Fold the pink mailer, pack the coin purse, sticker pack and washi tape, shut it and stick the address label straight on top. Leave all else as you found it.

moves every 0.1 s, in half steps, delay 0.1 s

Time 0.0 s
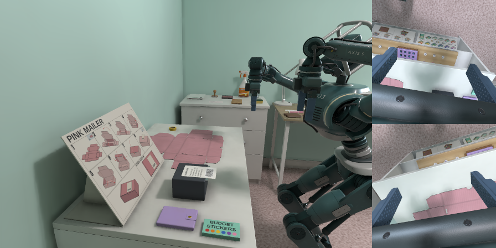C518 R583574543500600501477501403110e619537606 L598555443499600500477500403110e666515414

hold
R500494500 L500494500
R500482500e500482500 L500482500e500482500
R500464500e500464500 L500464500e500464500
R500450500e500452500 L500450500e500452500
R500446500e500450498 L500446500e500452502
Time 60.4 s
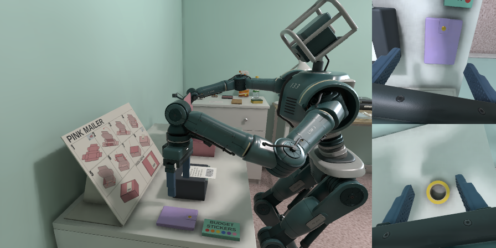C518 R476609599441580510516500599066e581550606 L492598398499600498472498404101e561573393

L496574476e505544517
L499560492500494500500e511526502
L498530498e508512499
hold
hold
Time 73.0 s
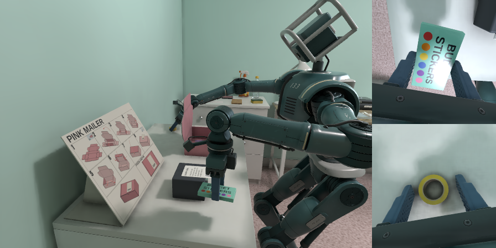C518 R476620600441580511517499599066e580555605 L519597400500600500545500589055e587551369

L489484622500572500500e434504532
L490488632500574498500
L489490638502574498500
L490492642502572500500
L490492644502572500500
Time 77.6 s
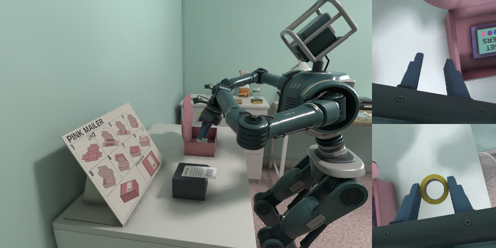C518 R523596584441580511517500598042e609542625 L514593486461591512539504592034e549560406

R480504323e358482419 L495498458509462507500
R478506317e356490395 L497500482
R480508335
R482508361498498500500
R490514406
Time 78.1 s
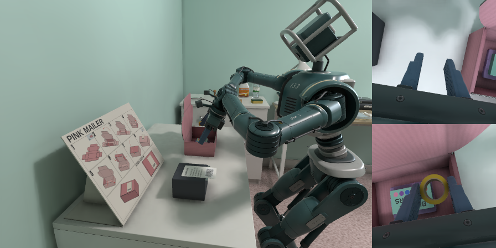C518 R518597541441580511518499598042e577540601 L513593478455589508517500599034e551561402

R494520454
R498516486
R500508498
hold
hold
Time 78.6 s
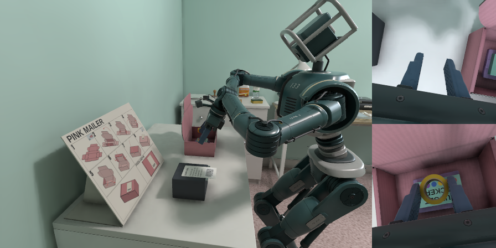C518 R517600532441580510517500599042e573542596 L513593478455589508517500598034e551560402

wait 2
R500522500
R498546500e495518495
R498560500
R500558500
R502540500
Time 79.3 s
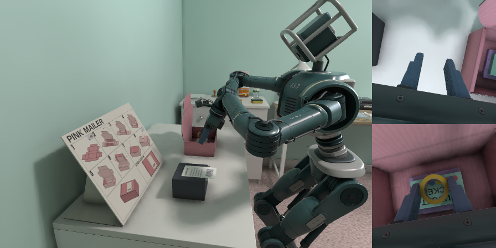C518 R517609532441580510517500599042e572547595 L513593478455589508517500598034e551560402

R500520500500500500511
hold
hold
hold
R500494500 L501500508
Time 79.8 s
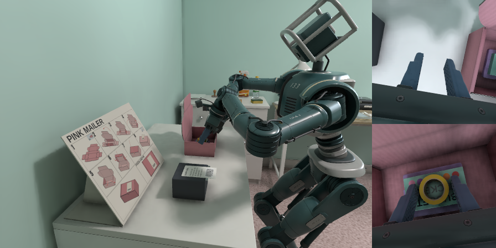C518 R517613532441580510517500599053e572549595 L513593478455589508517500598034e551560402

R500466500 L508502547
R501434504500498502487 L514504591
R506428521497486509500 L515508611
R512440547497474517500e562468577 L508516602500500502500
R521454586496466523500 L487534567502500512500
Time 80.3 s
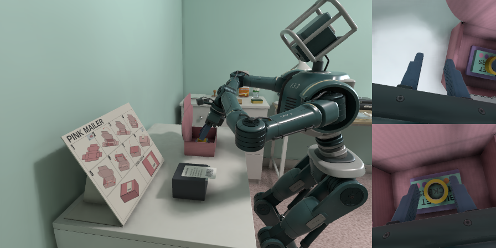C518 R517602535437578505510501599040e579542603 L515594496455589508517500598034e543562421

R530464615496462523500 L467554534503500520500
R535472632496462523500e681512619 L458566513505500517500
R533472634496462523500e695516592 L457566508503500508484
R520474614496466521500e662512555 L462556505
R505476588495470519500e614506527 L472546505
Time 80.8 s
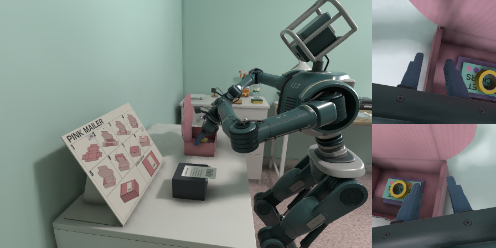C518 R525593564425563479477505597040e621544629 L506608504447584509517500599028e544569425

R494476568497472517500e571500510 L478534504500500500477
R484476560496476515500e543496505 L486524502
R473478553498478514500e516500501 L492512501
R463482547498480513500e498508500 L496510499500500500500
R461486545498482511500e490520502
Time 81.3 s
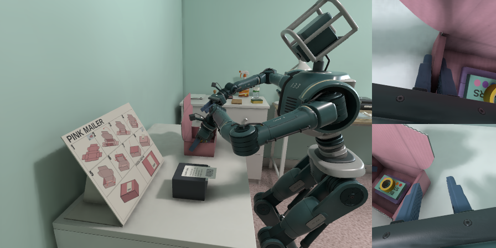C518 R522587581424551460456503590040e631545631 L502613504446584510517500599009e544571426

R461484545498480511500
R455482546498478513500
R455480542496480513500
R472488523497488509500
hold
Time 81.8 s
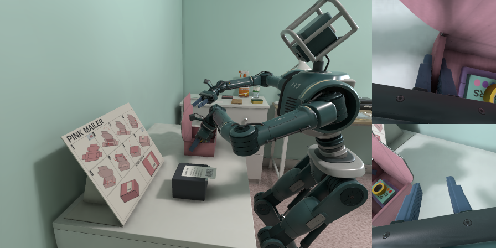C518 R511582593427543447441500581040e625549630 L502613504446584510517500598009e544571425

hold
hold
R470502489500504500510 L498514500
R441502478500506500526 L496516501
R428502460500512500500
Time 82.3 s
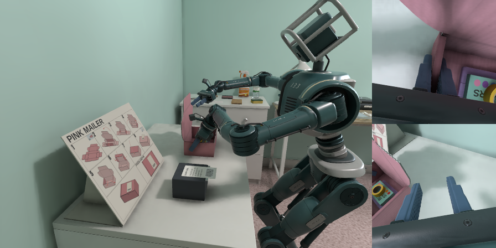C518 R507582591426542447442500581046e619549629 L502613504446584510517500598009e544571426

R439502452500516500500
R471500452500508500500 L496516499
R505502461500496500500
R527504467500484498500
R528502465500474498500
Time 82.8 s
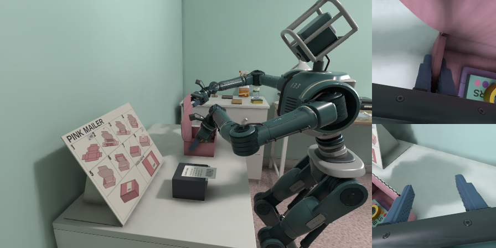C518 R500582581424542451446499584065e613547627 L502613504446584510517500598009e544571426

R524504449500456498500
R517506436500440500500
R512504427500428500500
R503502424498428502500e407514455
R494504418498432500500e398512440
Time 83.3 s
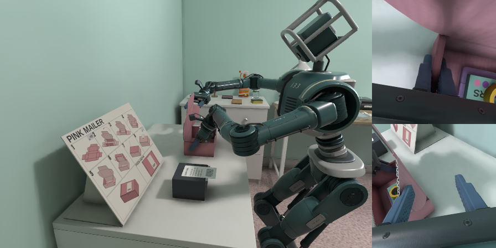C518 R505582568454543422414500550065e601553622 L502613504446584510517499599009e544571425

R485504427500444500493e399510432
R486502442500462500500e427508444
R488500453500480500479e455500463
R492500467498492500500
R496502476498498500476
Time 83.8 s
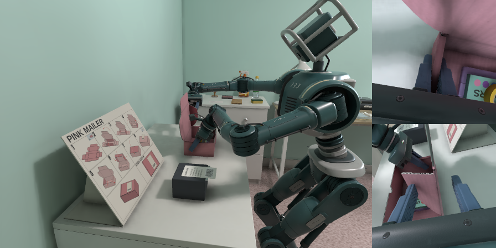C518 R503582553485543411401500516046e585555610 L502613504446584510517500599009e544571426

R498502486
R501502492500502500477
R503502493
R504502497500500500491
R504502499500500500495
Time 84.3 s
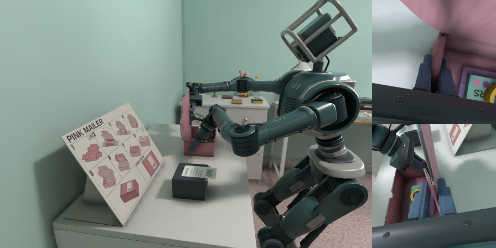C518 R503582550485542411401499516009e585555610 L502613504446584509517500599009e544571426

R504502499500500500495
hold
R500502500
hold
hold
L498516500500500500517
